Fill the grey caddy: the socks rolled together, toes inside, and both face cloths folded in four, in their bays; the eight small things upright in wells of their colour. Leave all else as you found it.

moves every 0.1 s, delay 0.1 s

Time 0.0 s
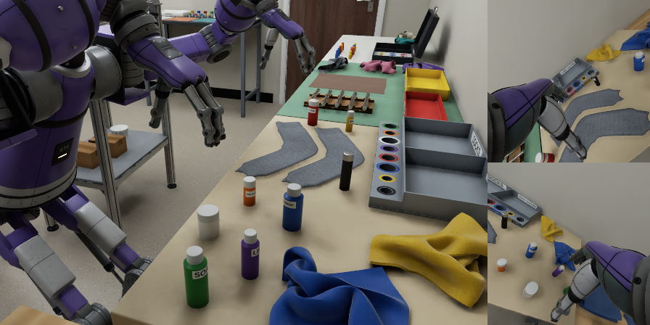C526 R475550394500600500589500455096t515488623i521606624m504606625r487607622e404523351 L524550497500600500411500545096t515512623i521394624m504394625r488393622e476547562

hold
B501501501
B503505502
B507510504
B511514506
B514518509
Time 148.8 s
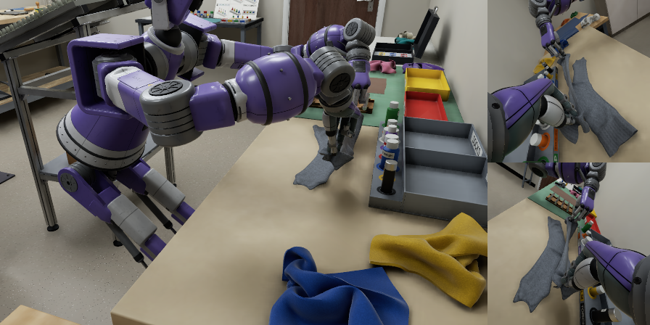C526 R548587452500600500556500583000t511542625i521541622m509556626r490543556e467551411 L573588519500600500514500599000t514460625i525450625m508446626r490457556e531569589

R490516504 L490516504
R489515504 L488515505
R487515504 L488515505
R486514504 L488514505
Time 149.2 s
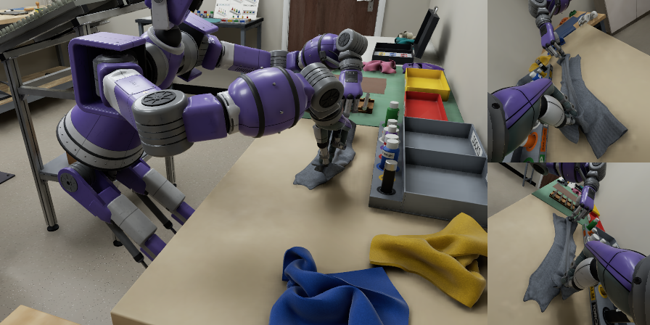C526 R544593454500600500556500583000t511542625i521541622m509556626r490543556e464554409 L569594521500600500514500599000t514460625i525450625m508446626r490457556e528572593

R486513505500499500500e489502495 L487513505e493504513
R488511505 L487510504
R490508504 L489508504
R493506502 L493506503
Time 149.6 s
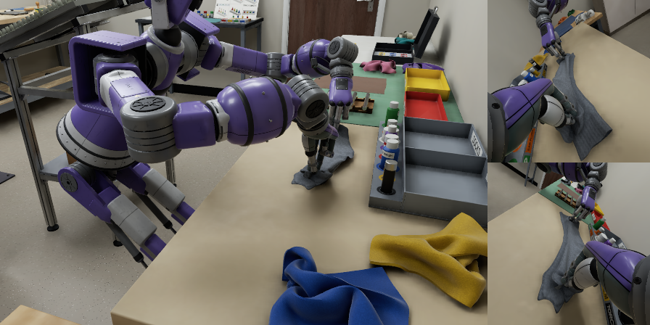C526 R538599456501600500555500583000t511542625i521541622m509556626r490543556e459555407 L563599523501600500514500599000t514460625i525450625m508446626r490457556e525575599

R496504501 L497503502
R498502501 L498502500
L499501500
hold
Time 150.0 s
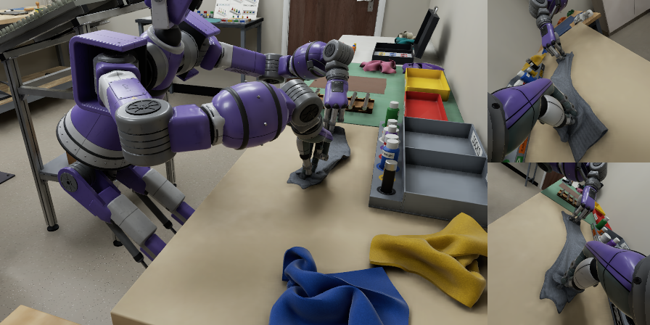C526 R536601457500600500555500583000t511542625i521541622m509556626r490543556e458556406 L561601524500600500514500599000t514460625i525450625m508446626r490457556e524576601

hold
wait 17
R499500500 L500500500500499500500
R498499500 L499499501
R498498500 L498497502500497500500
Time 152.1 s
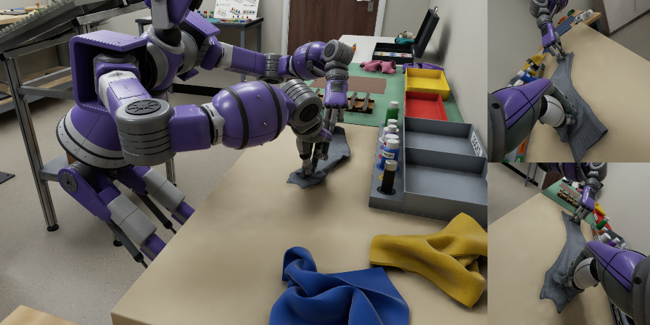C526 R536601457500600500555500583000t511542625i521541622m509556626r490543556e457556406 L561601524500600500513500599000t514460625i525450625m508446626r490457556e524576601

R498497500 L497497503500496501500
R496498501500501500500 L496498503500495501500
R495499501 L495499504500495500500
R496500501 L495501503500496500500
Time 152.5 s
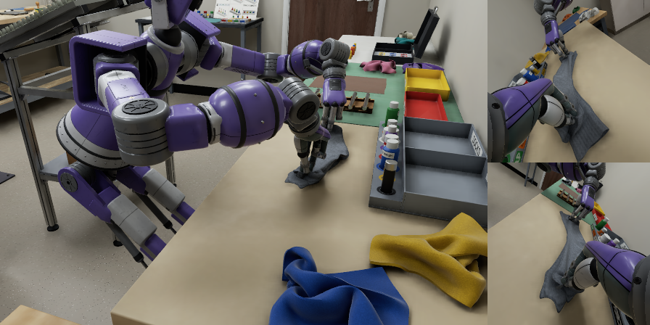C526 R534600457500600500556500583000t511542625i521541622m509556626r490543556e456556405 L559600525500600500506500600000t514460625i525450625m508446626r490457556e522575604

R497502501 L496502503501496500500
L498502502
R499501500500500501500 L499501501500499500500
R499501500
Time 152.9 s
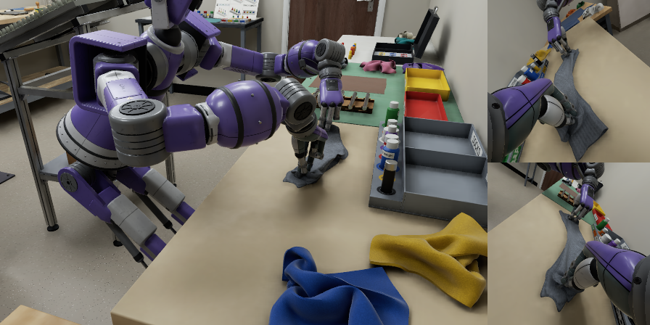C526 R533600457500600500556500583000t511542625i521541622m509556626r490543556e455556405 L558600526500600501502499600000t514460625i525450625m508446626r490457556e521576606

hold
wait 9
R499500499t507528488i499495498m496485493 L500501501t504471487i496511495m497515492
R499500498t506512495i502508503m497496497r500499503 L500501502t503487494i498499499m498503496r500501503
R499500498t505488499i504524504m497510499r500497507 L500500503t502510499i500483501m500487499r500501506
